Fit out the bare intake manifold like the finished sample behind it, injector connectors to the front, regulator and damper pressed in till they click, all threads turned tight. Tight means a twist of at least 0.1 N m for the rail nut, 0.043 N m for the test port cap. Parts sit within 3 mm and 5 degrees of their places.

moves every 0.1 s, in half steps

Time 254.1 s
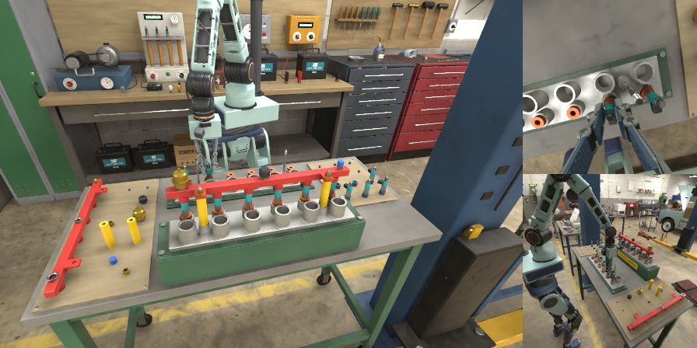C533 R457622446500600500403500474020e465486502

hold
hold
hold
R500476500
R500454500
R502444501
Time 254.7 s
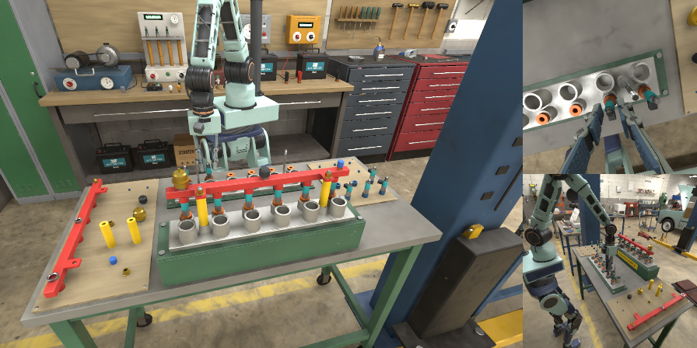C533 R456618445500600500403500474027e466484506

R506450500503500499504
R536464496503498499500
R570482492
R590494492500496500500
R601500492500496500500
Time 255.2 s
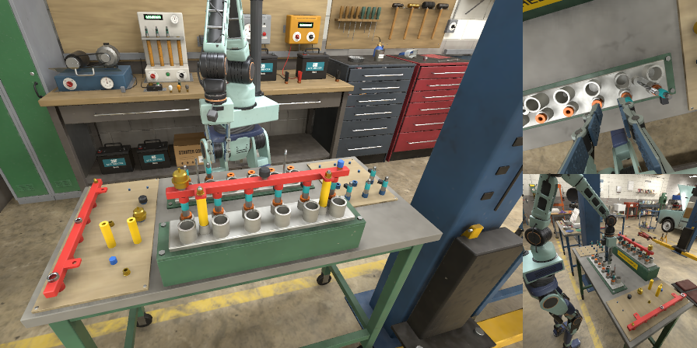C533 R470608444500600500404500473031e471481510

R603502491500496500500
R603504491500496500500
R601504492500496500500
R599504491498496499500
R601504490499496497500
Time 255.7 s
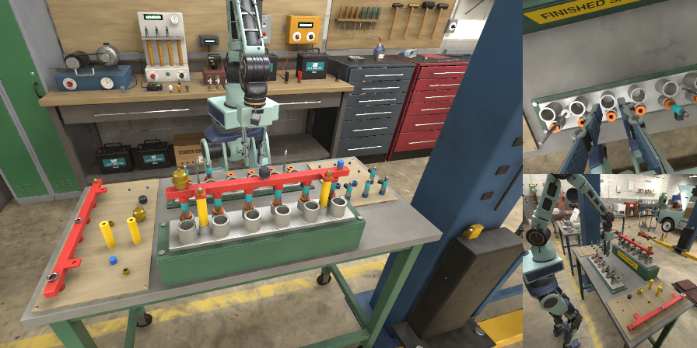C533 R498609441499600500405499469031e481483506

R601504492501496498500
R601504492500496500500
R603504491498496499500
R603504491499496497500
R599504491501496498500e535524473
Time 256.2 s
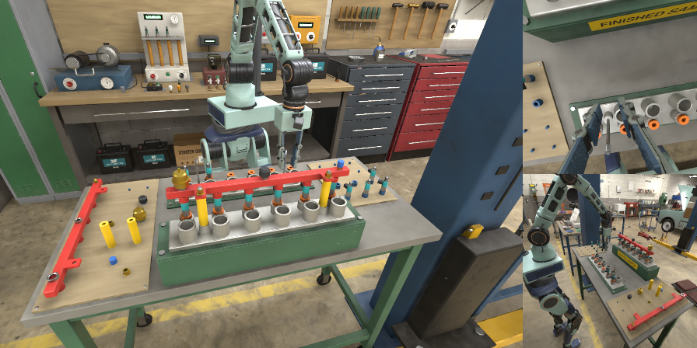C533 R526610438500600500406500466031e492488499

R601502490500496500500
R599504491498496499500
R603504492
R603504491498496499500
R603504491
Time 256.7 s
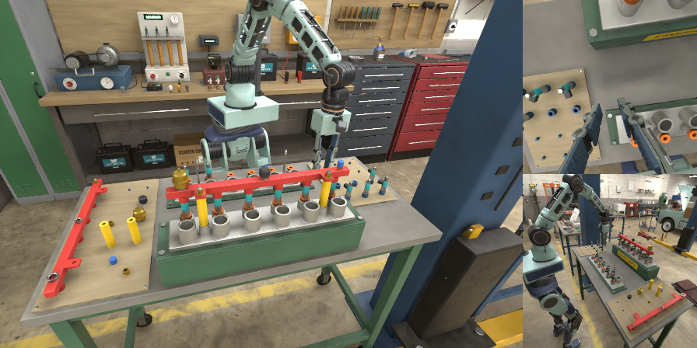C533 R551611436500600500407500463031e505497492

R601504492501496498500
R587506493499496497500
R574508494
R552514495498498499500
R529518497
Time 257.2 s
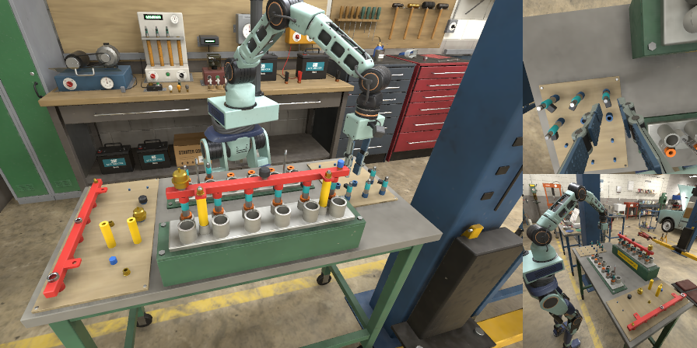C533 R575612433500600500408500460031e518508488

R512512498
hold
hold
hold
hold
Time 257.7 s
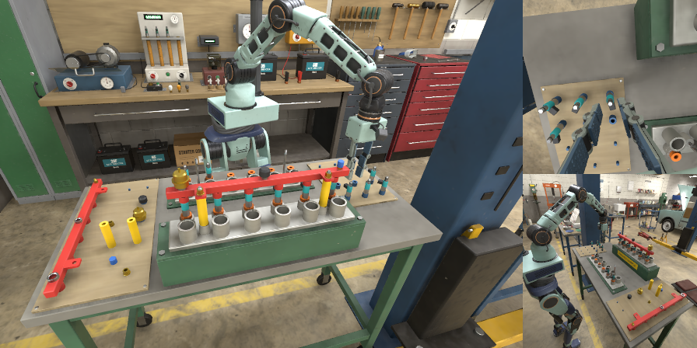C533 R577615433500600500409500460031e520509488

R500522500
R498546499500498500500
R497556501500496500500
R499554502500496500500
R500540500
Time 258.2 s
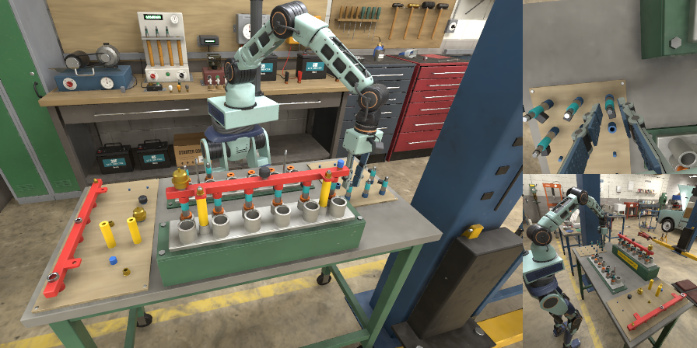C533 R577626433500600500409500458031e521513485

R500528500
R500512500
hold
R500500500
R500500500500500500468
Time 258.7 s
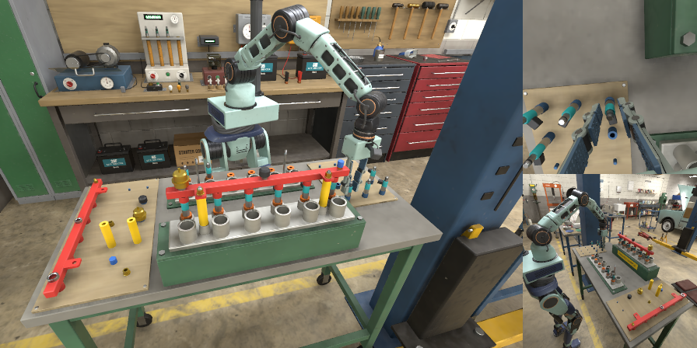C533 R577629433500600500409500458031e522515485

hold
hold
hold
hold
hold
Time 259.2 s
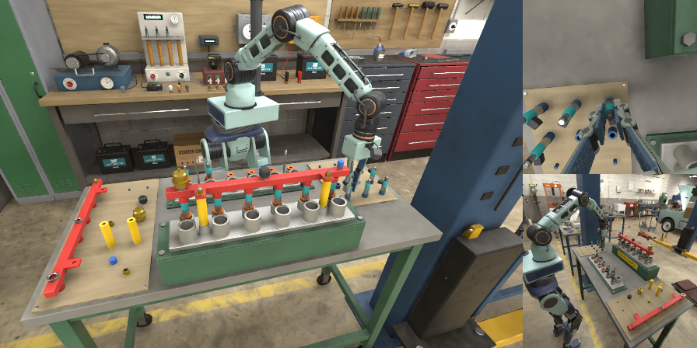C533 R577629433500600500409500458015e522515485

hold
hold
R500480500
R500462500
R500452500
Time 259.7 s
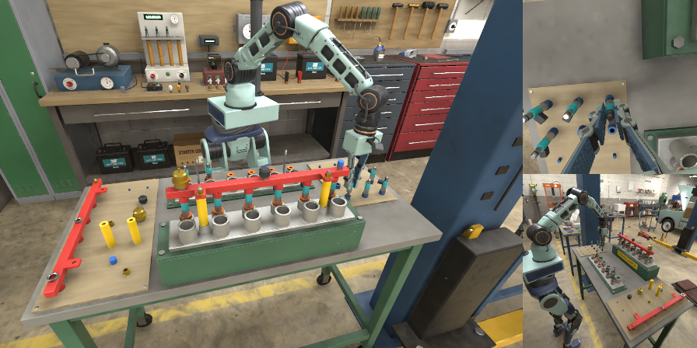C533 R577625433500600500409500457015e521513486

R494454500
R461466506
R426474511500504500500e446450510
R403482514501506498500e434446514
R396486516503506499500
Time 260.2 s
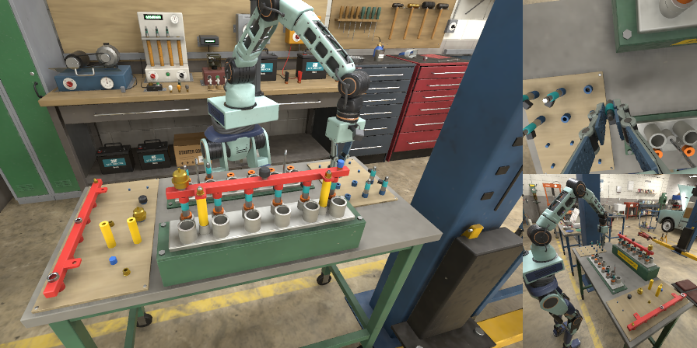C533 R563617435501600499409500460015e511502489

R395490518502506501500
R394490517501506503500
R394490517
R394490515502504501500
R394490517502506501500
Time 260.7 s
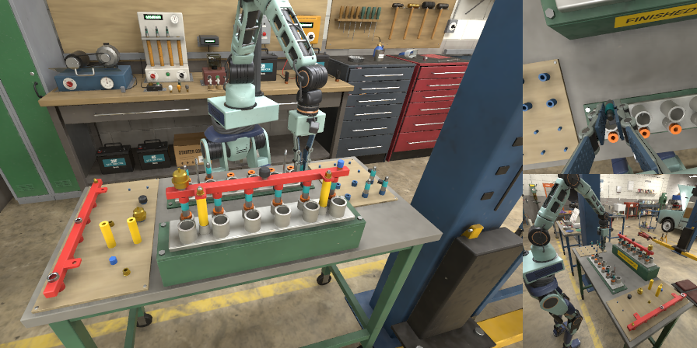C533 R535614440501600499407500464015e495490497

R394492517502506501500
R395494518502506501500
R396496516501506503500
R394496515501506503500
R394498517502506501500
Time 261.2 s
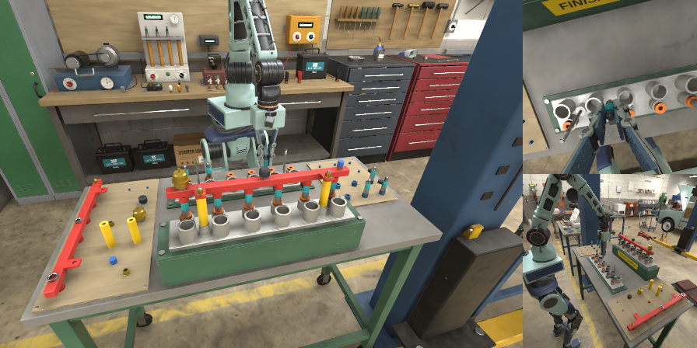C533 R505613445500600500405500469015e483483506

R396500516502506501500
R399500515
R405500515499504502500
R419502512
R444512510502504501500
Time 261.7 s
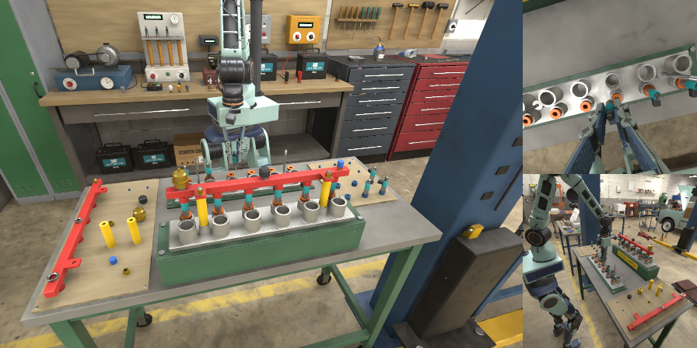C533 R479613450500600500404500473015e474480511

R470518505
R487514501
hold
hold
hold
hold
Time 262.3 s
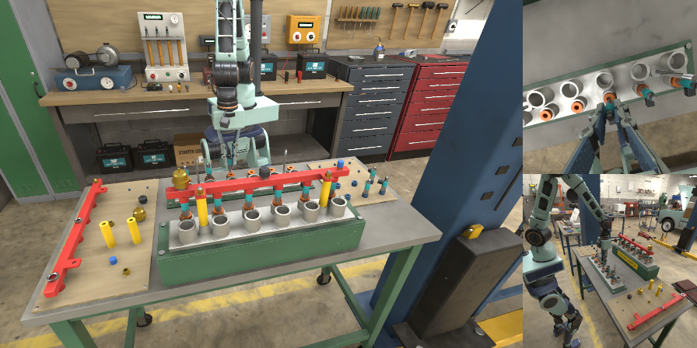C533 R475615451500600500403500474015e473481509

R501504498
R501508498
R501510498
R500510500
R500510500
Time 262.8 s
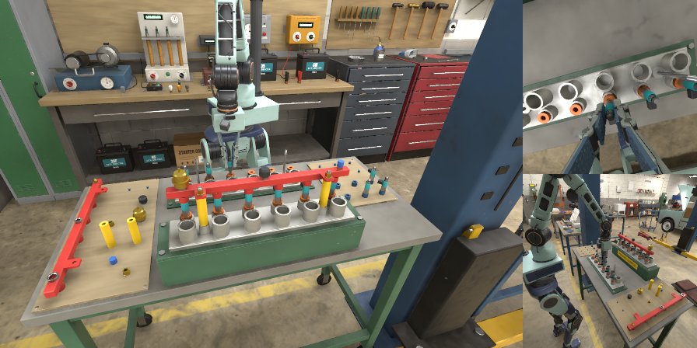C533 R475618450500600500403500475015e473482508

R502510501
R502508501
R500508500
R500510500
R500510500
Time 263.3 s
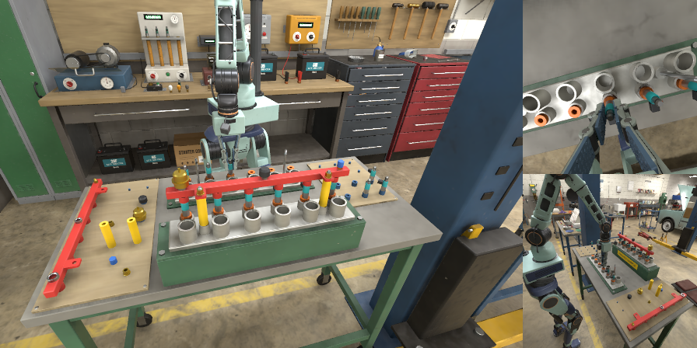C533 R475620450500600500403500475015e472483506

R499508502
R499506502500500500512
R500504500
hold
hold
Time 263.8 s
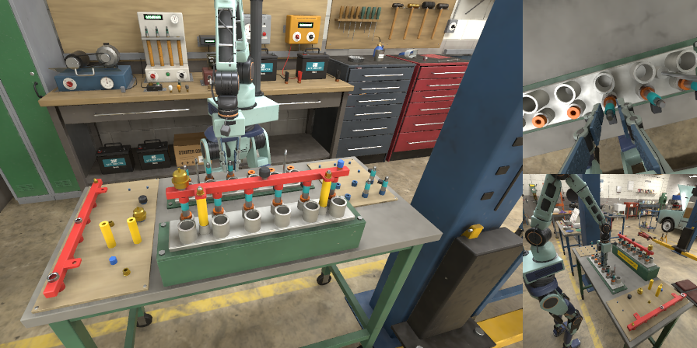C533 R475622450500600500403500475027e472484505

hold
hold
R500476500
R500454500
R499448502
R507452499500502500504
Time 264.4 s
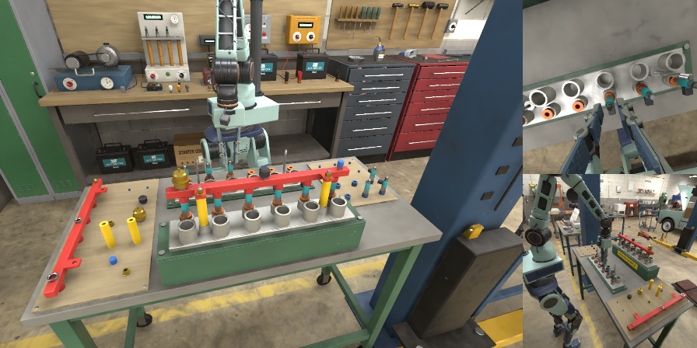C533 R475612451500600500403500475027e473481511

R539464494500506500500
R577480493500512500500
R601494490500516500500
R608502490500516500500e528508479
R610504489500516500500
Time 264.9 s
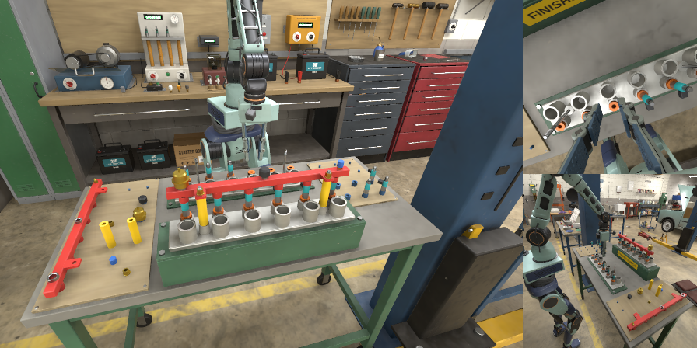C533 R498609448500600500401500487031e480480511

R610504489500516500500
R611504492500516500500
R611504492499516497500
R608504490499516497500
R608504490500516500500
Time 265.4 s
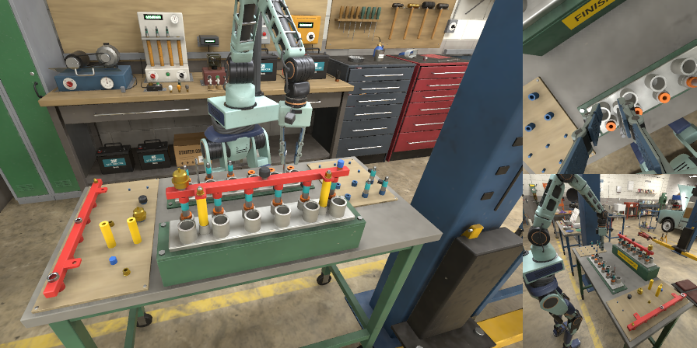C533 R525610445500600500400500501031e492485504

R612504490498516499500
R612504490499518497500
R608504490499518497500
R608504490498516499500
R612504490498516499500
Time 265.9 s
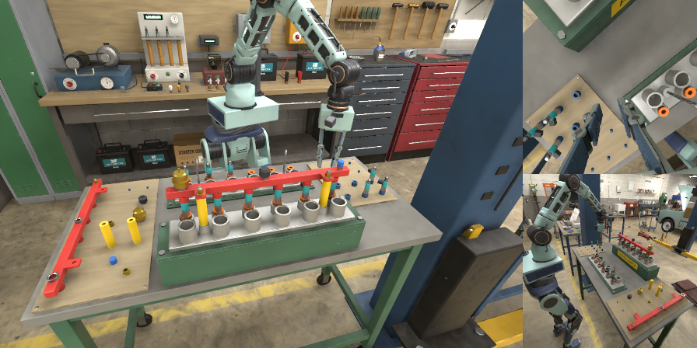C533 R556610442500600500402500517031e508494498

R609506488498516499500
R608504490499516497500
R610504491499516497500
R599506491498514499500
R585508492498512499500
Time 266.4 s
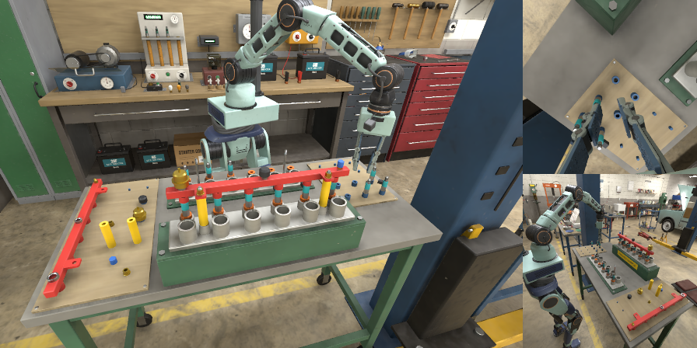C533 R588612439499600500406499533031e527509494

R558514496499508497500
R534520497
R514514497
hold
hold
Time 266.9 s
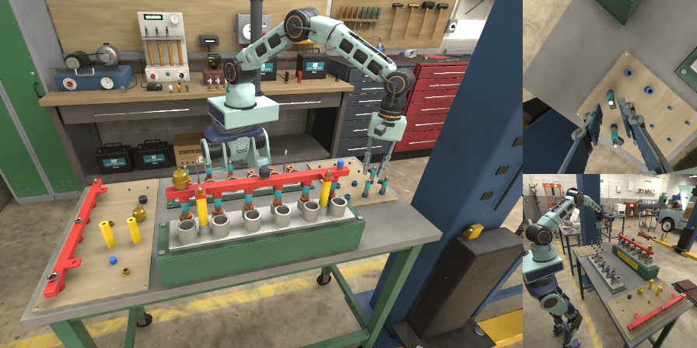C533 R595615438500600500406500535031e532516492

hold
R498522499
R497546501e501516487
R497556501
R498552499
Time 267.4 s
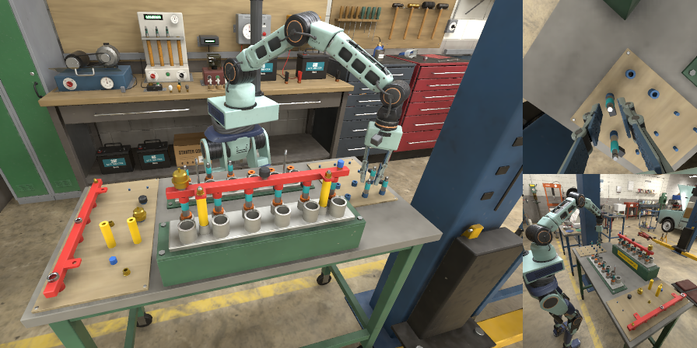C533 R594624438500600500406500535031e533519491

R498542499500498500500
R498530499
R498514499
hold
hold
R500500500500500500468
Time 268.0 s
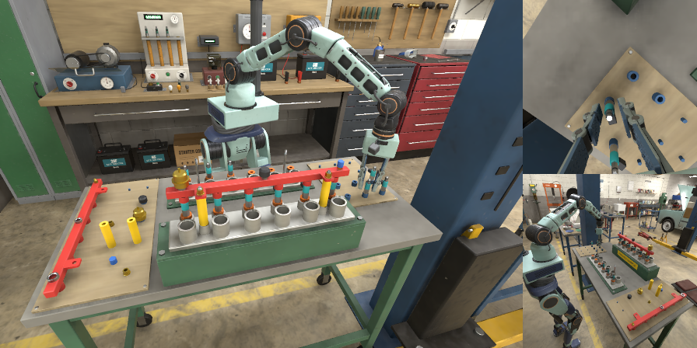C533 R594629438500600500406500535031e534522489

hold
hold
hold
hold
hold
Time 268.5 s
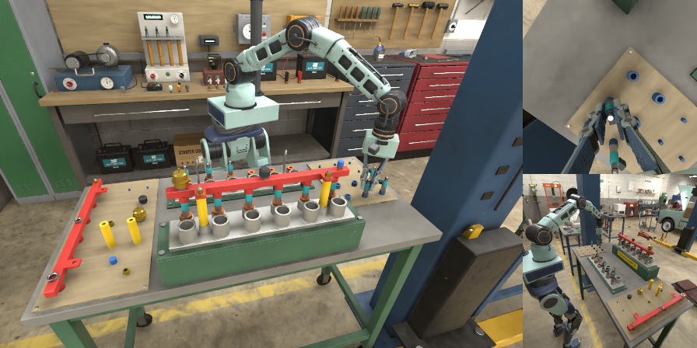C533 R594630438500600500406500535015e534522489

hold
hold
R500480500
R500460500
R500452500
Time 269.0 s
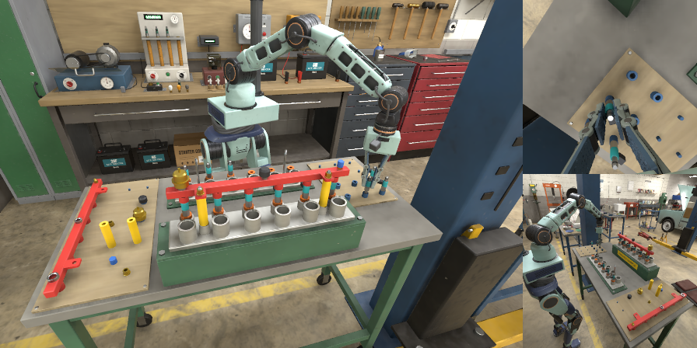C533 R594627438500600500406500535015e533520490

R494456500
R463464496500494500500
R425476493500486500500
R402484492502482501500
R395490493502482501500
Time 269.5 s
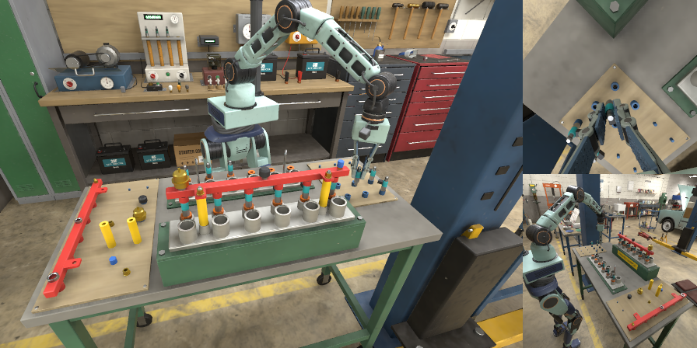C533 R580617437501600499404501526015e523508491

R393492493502482501500
R393490491501482503500
R391492492501482503500
R394492495502482501500
R394492504502482501500e433466509
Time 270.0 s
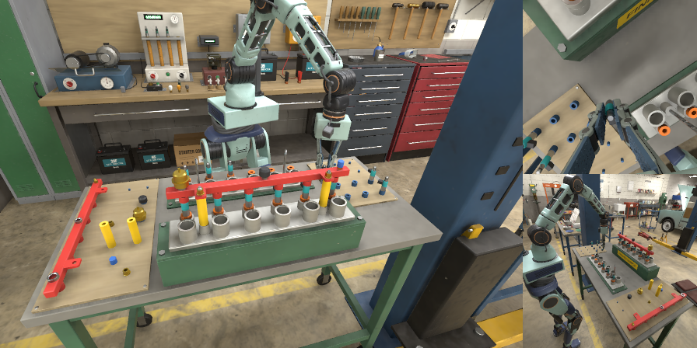C533 R550615435501600500400501509015e505496493

R397492514502482501500
R395492524499482502500
R400492532499482502500
R400494539502482501500
R399494541502482501500
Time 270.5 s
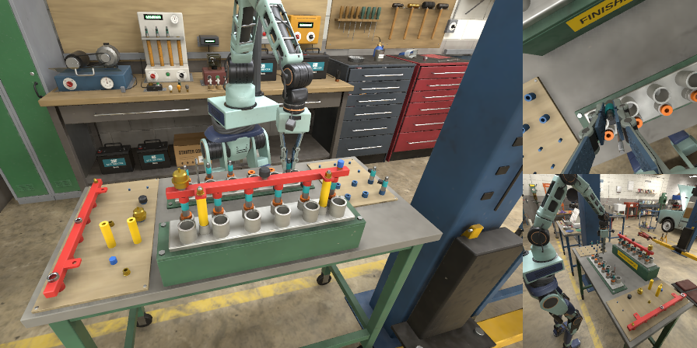C533 R522613443501600499400501491015e489486501

R403496542502482501500
R405498541501482503500
R411500537501484503500
R424504532502486501500
R448512522502490501500
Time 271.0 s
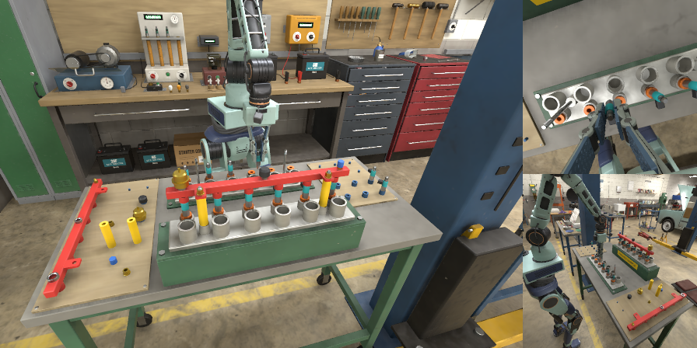C533 R497613454501600499403501475015e479480512

R469518513
R487512505
hold
R500500500
hold
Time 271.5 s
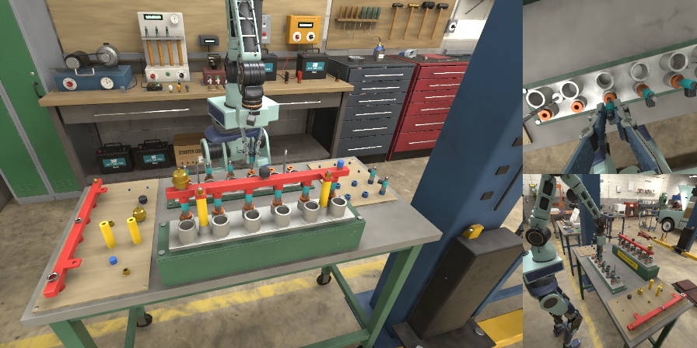C533 R493616456500600500404500474015e478480511

hold
R500502500500504500500
R500506500500506500500
R500510500500504500500
R500510500
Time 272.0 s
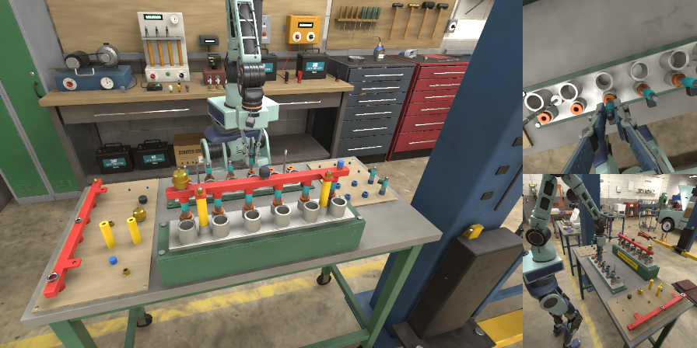C533 R493617455500600500403500476015e478480510

R500510500
R500508500
R500508500
R500508500
R500510500
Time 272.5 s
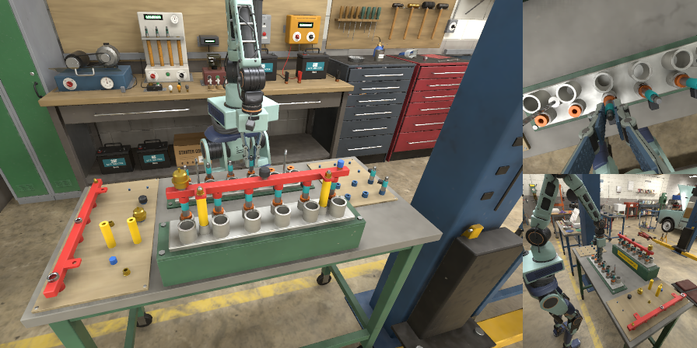C533 R493620455500600500403500477015e478481508

R500510500
R500510500
R500508500500500500512
hold
hold
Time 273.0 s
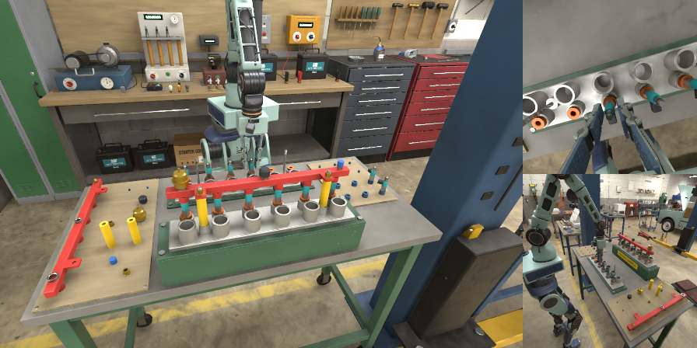C533 R493622455500600500403500477027e478482506

R500500500
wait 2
R500478500
R500454500
R499444502
R506446500500500500503
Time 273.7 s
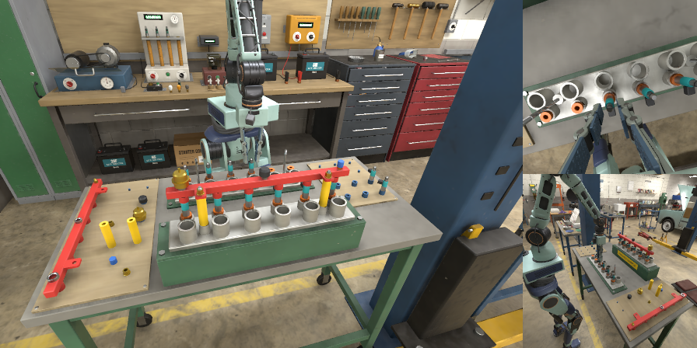C533 R493614456500600500403500476027e478479513

R533446498
R564448502
R586456505
R597464505
R604474504500498500500
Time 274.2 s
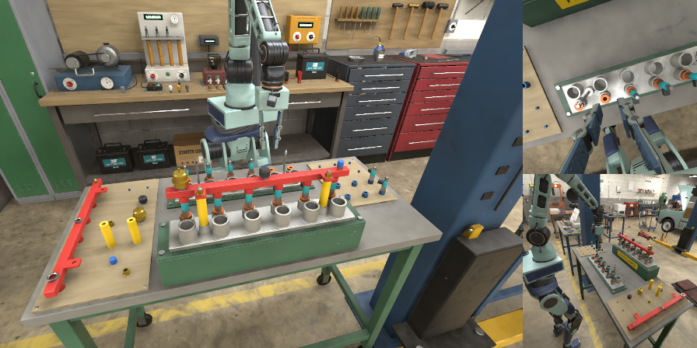C533 R508601456500600499403500476030e483477520

R604488504
R609498504
R606506505e529518460
R608512505501498498500
R606516505
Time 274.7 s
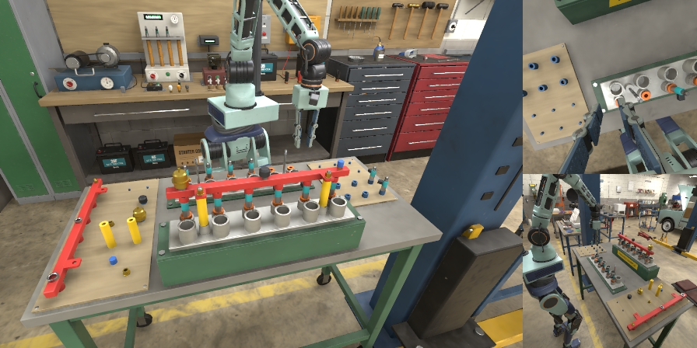C533 R538600457499600500403499476030e492481510

R606518505
R608520505
R607520507498498499500
R605520507
R606520505
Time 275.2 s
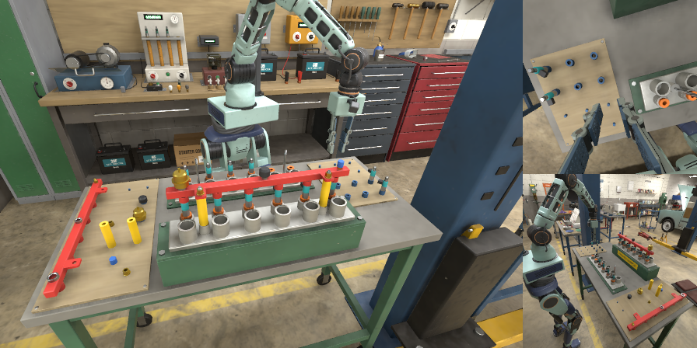C533 R570605458499600500403499474030e509491501

R605520502
R604520504499498497500
R603520508
R595520506
R581520503
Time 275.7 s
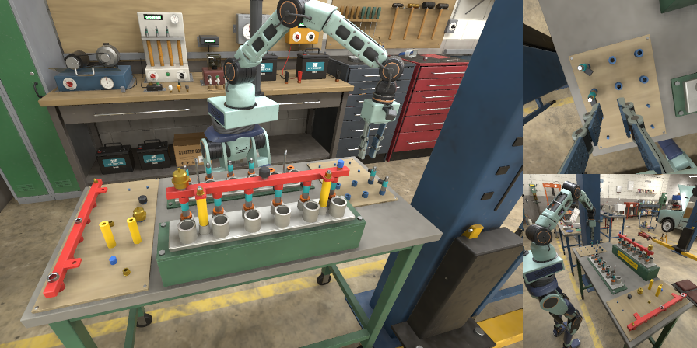C533 R596610459499600500404499474030e528507497

R554522501
R530522501
R513514501
hold
hold
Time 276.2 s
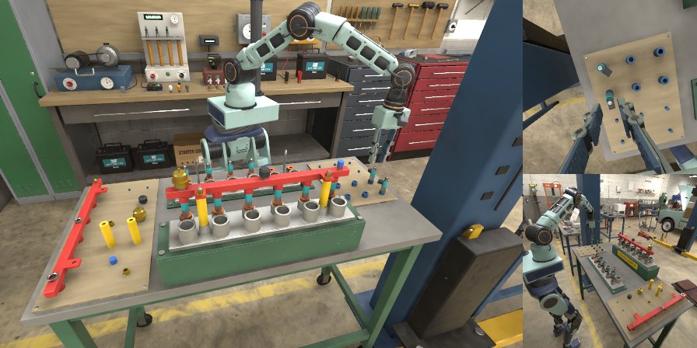C533 R607615460500600500404500474030e534514496

hold
hold
R500522500
R499544497
R499558497
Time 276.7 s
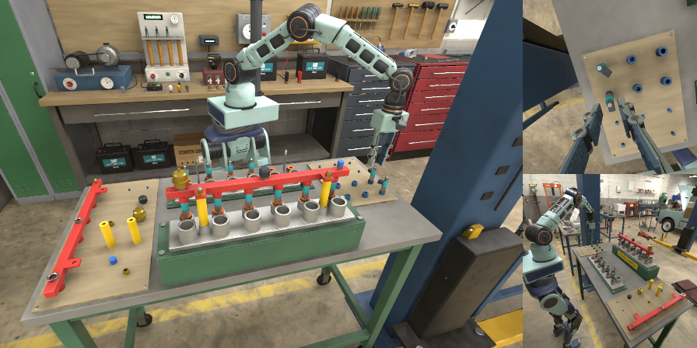C533 R607619459500600500404500474030e535515496

R501554498e508526486
R500542500
R500528500
R500512500
R500504500
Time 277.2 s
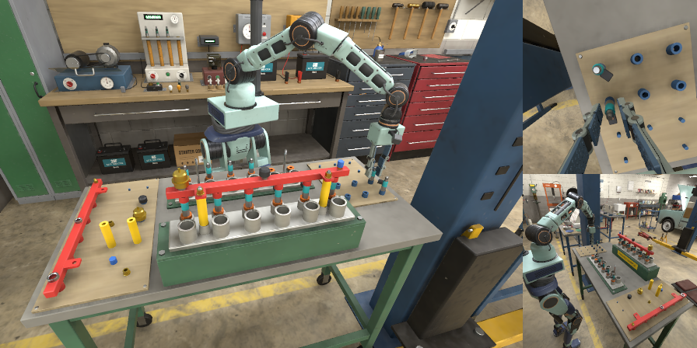C533 R607629459500600500404500474030e537520493

hold
R501500498500500500469
hold
R500500500
hold
